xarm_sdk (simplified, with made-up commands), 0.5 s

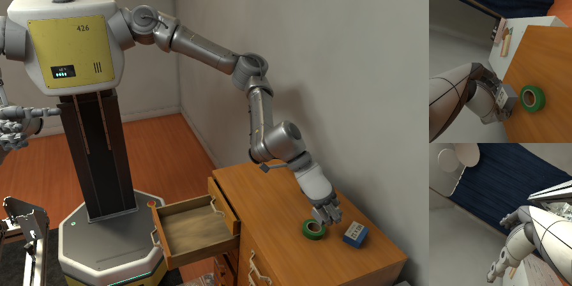R 517 -88 511, 50 85 16, 85 -51 9, 104, tips 9 -10 133, 25 112 135, 7 113 135, -11 113 131. L 752 552 225, 6 53 -84, -99 11 0, 40, tips 14 -22 134, 26 -79 135, 7 -77 135, -11 -47 61. Camera 1243 45 862, -78 30 -55, 36 93 0
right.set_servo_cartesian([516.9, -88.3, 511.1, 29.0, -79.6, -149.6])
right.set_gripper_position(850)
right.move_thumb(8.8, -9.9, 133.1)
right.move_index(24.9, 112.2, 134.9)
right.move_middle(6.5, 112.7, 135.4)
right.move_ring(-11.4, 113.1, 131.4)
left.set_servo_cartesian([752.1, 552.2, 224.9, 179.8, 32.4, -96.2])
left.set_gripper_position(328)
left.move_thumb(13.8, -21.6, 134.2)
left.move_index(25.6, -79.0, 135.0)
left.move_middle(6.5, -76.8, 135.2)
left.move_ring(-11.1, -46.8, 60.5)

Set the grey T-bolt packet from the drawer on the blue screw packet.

right.set_servo_cartesian([516.8, -88.6, 511.2, 28.8, -79.5, -149.4])
left.set_servo_cartesian([771.1, 576.7, 225.4, 180.2, 32.7, -92.2])
left.set_gripper_position(206)
left.move_thumb(14.8, -36.8, 131.3)
left.move_index(24.6, -72.2, 134.4)
left.move_middle(6.8, -70.1, 133.3)
left.move_ring(-11.0, -46.3, 60.4)
